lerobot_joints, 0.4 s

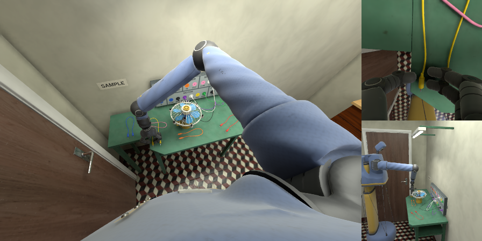R joints 87 4 -124 98 -57 -5 -91, 602 103 6, -5 -2 -100, 7 -100 1, 22, tips 0 -23 159, 15 21 160, -15 21 160. Torso joints 867. Base. Head -12 53. Camera 131 -19 854, 59 -13 -80, -22 -98 0
{"j1.pos": 87.4, "j2.pos": 4.0, "j3.pos": -124.3, "j4.pos": 98.3, "j5.pos": -57.1, "j6.pos": -4.8, "j7.pos": -91.0, "grip.pos": 14, "thumb_x.pos": 0.0, "thumb_y.pos": -23.1, "thumb_z.pos": 159.0, "index_x.pos": 15.2, "index_y.pos": 21.2, "index_z.pos": 159.9, "middle_x.pos": -15.2, "middle_y.pos": 20.7, "middle_z.pos": 159.8, "t1.pos": 866.9, "forward.pos": 0.0, "left.pos": 0.0, "turn_left.pos": 0.0, "pan.pos": -12.5, "tilt.pos": 52.6}

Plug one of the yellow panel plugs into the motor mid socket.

{"j1.pos": 88.7, "j2.pos": 5.1, "j3.pos": -123.2, "j4.pos": 100.3, "j5.pos": -57.3, "j6.pos": -4.6, "j7.pos": -90.4, "grip.pos": 15, "thumb_x.pos": 0.0, "thumb_y.pos": -23.0, "thumb_z.pos": 159.0, "index_x.pos": 15.2, "index_y.pos": 21.1, "index_z.pos": 159.6, "middle_x.pos": -15.2, "middle_y.pos": 21.0, "middle_z.pos": 160.0, "t1.pos": 866.8, "forward.pos": 0.0, "left.pos": 0.0, "turn_left.pos": 0.0, "pan.pos": -12.5, "tilt.pos": 52.6}
